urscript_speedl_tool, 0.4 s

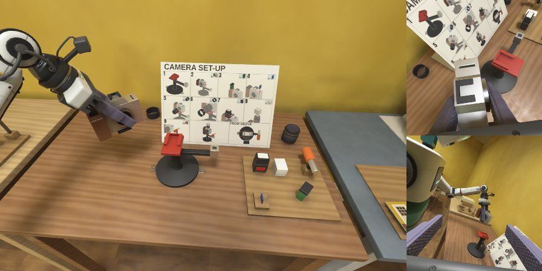R 321 167 93, -95 7 30, 27 -28 92, 128. L -219 344 435, 43 84 32, 59 1 -81, 45. Base. Head 3 44. Camera 557, 0 69 72, 100 0 0

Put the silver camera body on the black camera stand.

speedl(in_tool([0.000, 0.000, 0.000, 0.00, 0.00, 0.00]), a=5) # right
rq_move(0) # right
speedl(in_tool([0.113, 0.212, -0.015, -0.34, 0.02, 0.55]), a=5) # left
rq_move(186) # left
set_base([0.000, 0.000, 0.000])
set_head([0.00, 0.00])
